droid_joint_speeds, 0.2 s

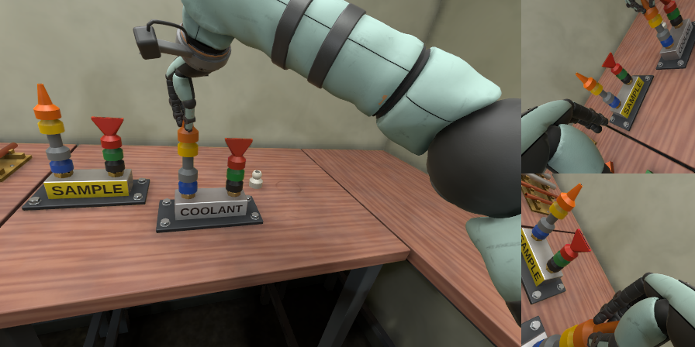R joints 141 43 -80 61 115 -90 57, 711 -37 190, 10 -6 -99, 94 32 8, 10, tips 12 26 104, 18 47 106, 2 50 105. L joints 111 78 -33 88 134 -123 57, 596 283 203, 0 0 -100, -91 42 0, 81, tips 13 10 103, 18 -89 104, 3 -90 105. Torso joints 55. Base. Camera 312 -28 307, 83 -32 -45, -29 -95 13

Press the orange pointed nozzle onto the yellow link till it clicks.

[0.02, -0.01, 0.01, -0.03, 0.02, -0.02, -0.01, 1.00, 0.000, 0.000, 0.000, 0.000, 0.000, 0.000, 0.000, 0.000, 0.000, 0.01, 0.00, 0.00, 0.00, 0.00, 0.00, 0.00, 0.00, 0.000, 0.000, 0.000, 0.000, 0.000, 0.000, 0.000, 0.000, 0.000, -0.001, 0.000, 0.000, 0.00]
